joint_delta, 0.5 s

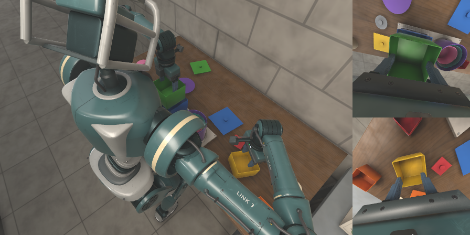R joints 87 97 -95 135 -96 84 -103, 278 -369 109, 0 0 -100, 62 79 0, 49. L joints 95 27 -80 129 -79 97 -86, 286 59 211, 0 0 -100, -16 -99 0, 83. Torso joints 377. Base. Camera -113 -370 811, 40 39 -83, 67 -74 -2

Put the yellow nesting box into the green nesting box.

R486495489496483481503500 L487498487503479492502503 B500500500
